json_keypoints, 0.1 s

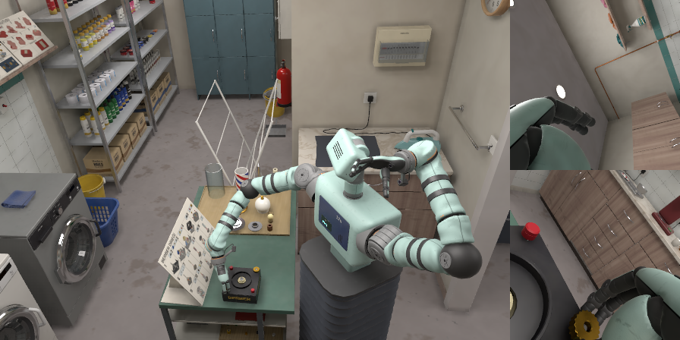R 441 -225 939, 0 -1 -100, 22 97 -1, 22, tips 12 21 104, 21 56 106, 5 56 104. L 155 257 1711, 81 54 -21, -58 69 -44, 81, tips 13 10 103, 18 -89 104, 3 -90 105. Base. Camera 736 892 2340, -32 -76 -57, -90 42 -6
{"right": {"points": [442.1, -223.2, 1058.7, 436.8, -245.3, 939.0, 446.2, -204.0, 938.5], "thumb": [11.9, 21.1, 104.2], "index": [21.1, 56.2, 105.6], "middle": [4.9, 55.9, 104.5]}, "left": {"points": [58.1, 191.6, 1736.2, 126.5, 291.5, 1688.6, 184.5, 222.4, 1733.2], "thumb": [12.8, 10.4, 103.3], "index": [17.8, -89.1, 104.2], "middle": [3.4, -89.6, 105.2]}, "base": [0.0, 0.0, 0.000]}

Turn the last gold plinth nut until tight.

{"right": {"points": [440.8, -225.0, 1059.4, 433.0, -236.9, 939.5, 447.7, -213.7, 939.4], "thumb": [14.5, 37.4, 99.4], "index": [19.1, 45.2, 102.6], "middle": [4.6, 50.1, 102.3]}, "left": {"points": [56.8, 190.6, 1736.5, 125.2, 290.6, 1688.9, 183.2, 221.5, 1733.5], "thumb": [12.7, 10.3, 103.3], "index": [17.8, -89.0, 104.3]}, "base": [-0.1, -0.1, 0.000]}
